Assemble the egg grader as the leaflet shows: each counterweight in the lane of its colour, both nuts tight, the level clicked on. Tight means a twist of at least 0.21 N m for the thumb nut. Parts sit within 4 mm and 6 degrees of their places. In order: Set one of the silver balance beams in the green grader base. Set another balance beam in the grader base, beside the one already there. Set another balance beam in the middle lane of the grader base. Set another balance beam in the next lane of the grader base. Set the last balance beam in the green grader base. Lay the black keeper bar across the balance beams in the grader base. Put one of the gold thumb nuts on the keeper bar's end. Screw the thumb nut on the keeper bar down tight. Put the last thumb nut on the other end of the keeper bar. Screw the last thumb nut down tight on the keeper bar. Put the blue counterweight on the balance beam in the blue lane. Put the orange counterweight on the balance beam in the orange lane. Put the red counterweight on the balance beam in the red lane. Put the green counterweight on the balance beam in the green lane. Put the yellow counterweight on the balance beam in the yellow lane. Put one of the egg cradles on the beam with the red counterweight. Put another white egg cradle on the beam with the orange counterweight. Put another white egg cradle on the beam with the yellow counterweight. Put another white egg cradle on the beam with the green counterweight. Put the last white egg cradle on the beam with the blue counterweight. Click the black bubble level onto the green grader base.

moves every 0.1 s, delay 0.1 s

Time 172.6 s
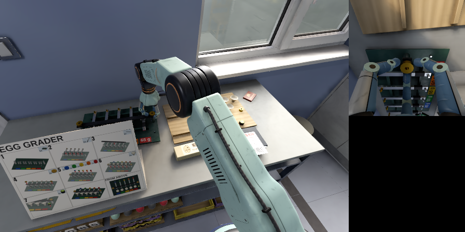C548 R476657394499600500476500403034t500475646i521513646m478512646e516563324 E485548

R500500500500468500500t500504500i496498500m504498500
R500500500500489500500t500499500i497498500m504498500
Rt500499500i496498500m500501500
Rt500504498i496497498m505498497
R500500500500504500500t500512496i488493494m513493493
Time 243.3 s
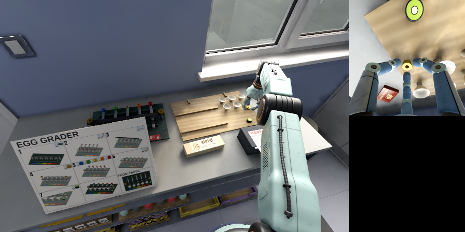C548 R611670420500600503421498561028t500478647i519511647m481511647e585594336 E485548

R500501500t500505500i496498500m504498500
R500501500t500502499i497498499m503499499
Rt500507497i491495496m509495496
Rt500511495i485491492m514492493
Rt500513494i483490490m516491491
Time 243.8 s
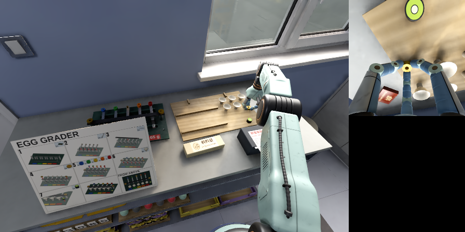C548 R611670420500600503421498561017t500483646i514508646m486508646e585594336 E485548

hold
Ri483490490m515491491
Rt500513494
R500498500m516491491
R500491500
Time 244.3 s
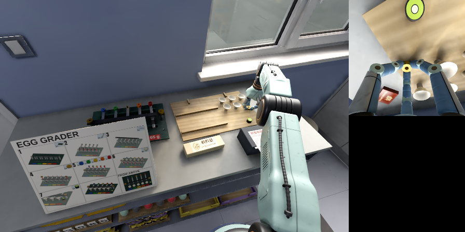C548 R611670420500600503421498561015t500484646i513508646m486508645e585595336 E485548

R500481500
R500468500
R497459500
R482457502500498500500
R464462504500494500500
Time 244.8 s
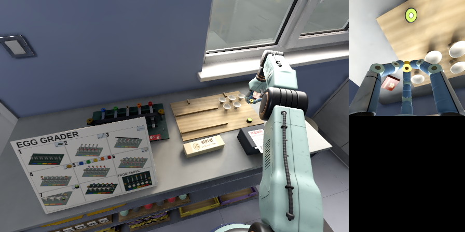C548 R610655420501600504421498561015t500484646i513508646m486508645e584587336 E485548

R448476504501492500500
R438491505502490500500
R435499505502490501500
R435500505502490501500
R434500505502489500500
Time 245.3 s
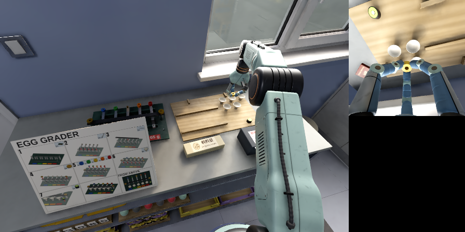C548 R580647422499600506412496547015t500484646i513508646m487508645e570569334 E485548

R433500506502489500500
R435500506502490501500t500513493i484489490m515490491
R435500505502490501500
R436500505502490500500
R435500506502490500500
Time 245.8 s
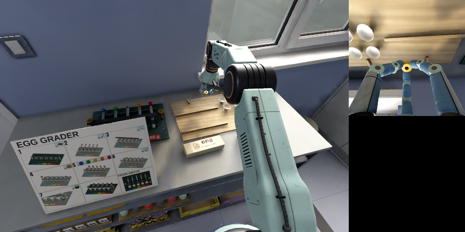C548 R544647425498599510404495529015t500484646i513508646m486507645e552566334 E485548

R436500506502490500500
R438501505502490500500
R444500505503491500500
R454500504502493500500
R467500503501495501500
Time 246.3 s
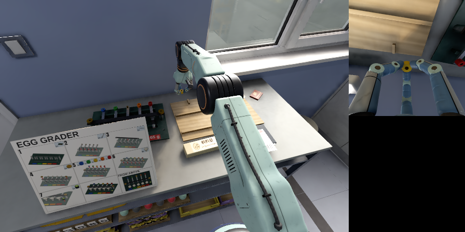C548 R511647428497599513401495511015t500484646i514508646m486507645e536575336 E485548

R478501502501496501500
R489500501
R497500500
hold
hold
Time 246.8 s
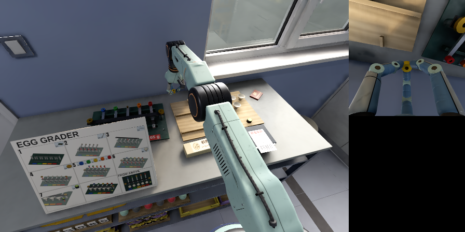C548 R503647428496599514400495506015t500484646i514508646m486507645e530583336 E485548

hold
B500503500
B500507500
B500511500
Ri484488490 B500515500
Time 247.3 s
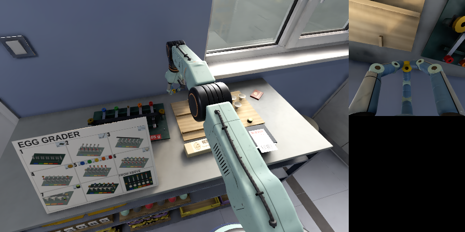C548 R503647428495599514400494506015t500484646i513508646m486507645e531583336 E485548

B500520500
B500524500
B500527500
B501530500
B501532500
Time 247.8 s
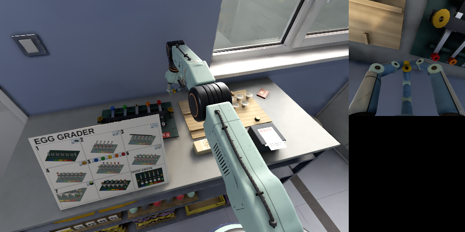C548 R503647428496599514400495506015t500484646i514507646m486507645e532583337 E485548

B500535500
B500536500
B500537500
B501537500
B501537500
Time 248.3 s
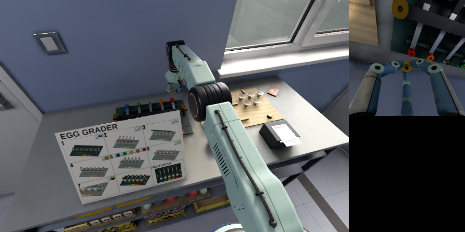C548 R503647428496599514400495506015t500484646i514507646m486507645e533583337 E485548

B500537499
B500535499
B500533500
B500531500
B500528500
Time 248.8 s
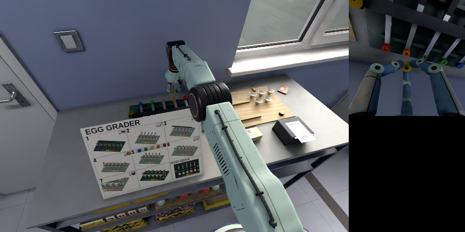C548 R503647428496599514400495506015t500484646i514507646m486507645e532583337 E485548

B501525500
B501521500
B500517500
B500513500
B500509500
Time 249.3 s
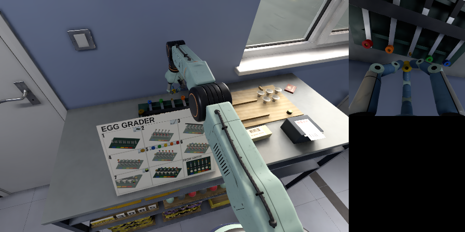C548 R503647428496599514400495506015t500484646i514507646m486507645e532583336 E485548

hold
hold
hold
R500505500
R499511500
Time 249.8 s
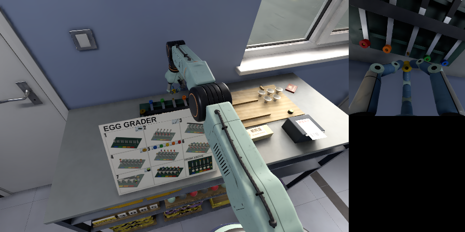C548 R503647428495599514400495506015t500484646i514507646m486507645e530583336 E485548

R499516500
R500518501
R500516500
R500511500
R499505500
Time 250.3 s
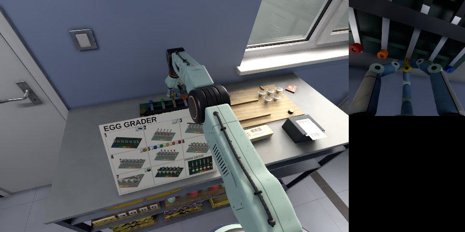C548 R503656428496599514400495506015t500484646i514507646m487507645e530586337 E485548

R500502500
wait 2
R500500500
R499502500
R499504500
R499506500
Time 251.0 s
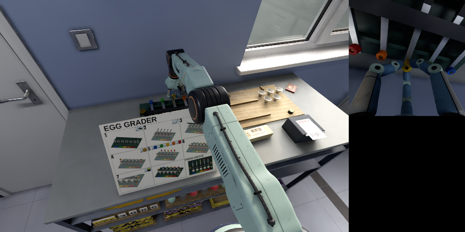C548 R503657429496599514400495506015t500484646i514507646m487507645e530587337 E485548

R500506501500500499500
R500506501
R499506500
R499505500t500514493m514490491
R499504500
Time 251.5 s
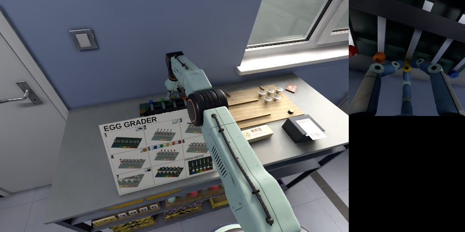C548 R502660429496599514400495506015t500484646i514507646m487507645e530590337 E485548

R500502500
hold
hold
Rt500508497i491493495m508494496
R500499500t500501500i499499500m501499500
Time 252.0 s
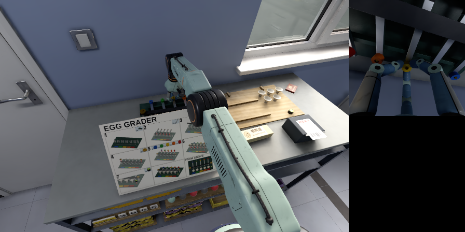C548 R502661429496599514400495506015t500484646i514507646m486507645e530590337 E485548

Rt500498500i502501500m498501500
R500498500t500497500i503502500m497502500
R500492500t500498499
R500484500
R500477500t500499500i502501500m499501500
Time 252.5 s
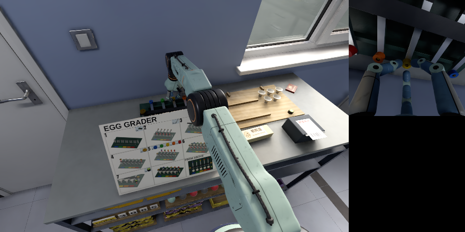C548 R502658429496599514400495506022t500480646i517509646m483509646e530589337 E485548

R500474500501500501500t500498500i502502500m498502500
R500477499t500498501m498502501
R500482499
R500492500
hold
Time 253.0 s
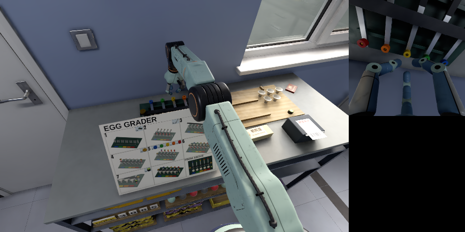C548 R502647429496599515400495506028t500478647i519511646m481511647e530582336 E485548

R500500500
hold
R500500500
hold
hold
B500498500
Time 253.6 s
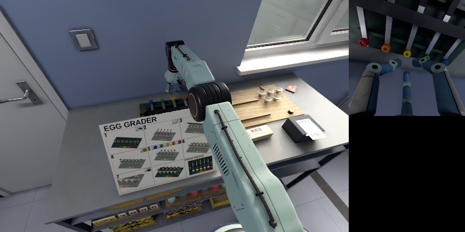C548 R502647429496599515400495506028t500478647i519511646m481511647e530583336 E485548

B500495500
B500491500
B500488500
B500485500
B500483500
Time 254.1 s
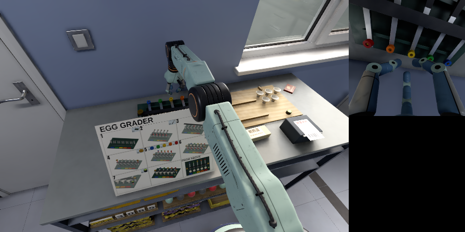C548 R502647429496599515400495506028t500478647i519511646m481511647e529583336 E485548

B500480500
B500478500
B500475500
B500473500
B500471500
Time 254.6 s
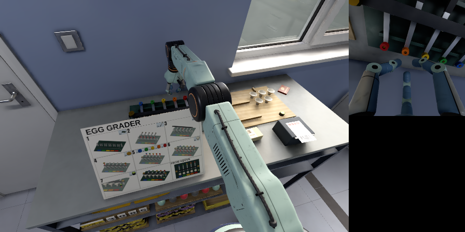C548 R502647429496599515400495506028t500478647i519511646m481511647e529583336 E485548

B500469500
B499467500
B499466500
B500464500
B500463500
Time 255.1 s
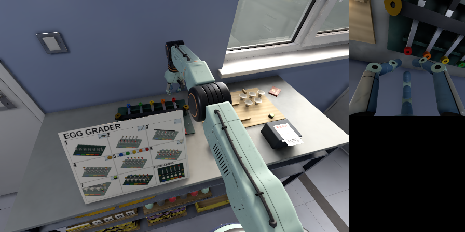C548 R502647429496599515400495506028t500478647i519511646m481511647e528583336 E485548

B500462500
B500462500
B500461500
B500460500
B500460500
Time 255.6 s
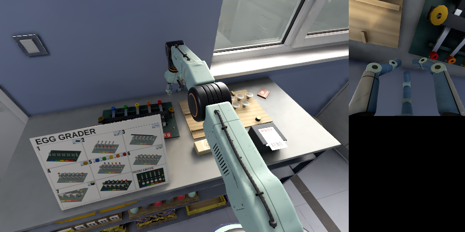C548 R502647429496599515400495506028t500478647i519511646m481511647e528583336 E485548

B500460500
B500461500
B500461500
B499462500
B499464500
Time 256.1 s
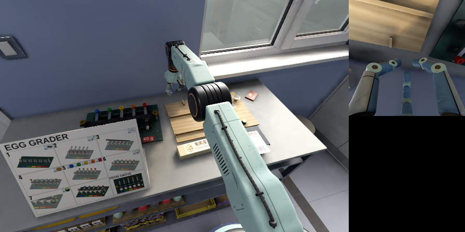C548 R502647429496599515400495506028t500478647i519511646m481511647e528583336 E485548

B500465500
B500466500
B500468500
B500470500
B500471500
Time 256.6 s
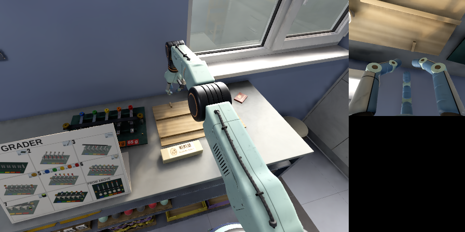C548 R502647429495599515400494506028t500478647i519511646m481511647e528583336 E485548

B500473500
B500476500
B500478500
B500481500
B500484500
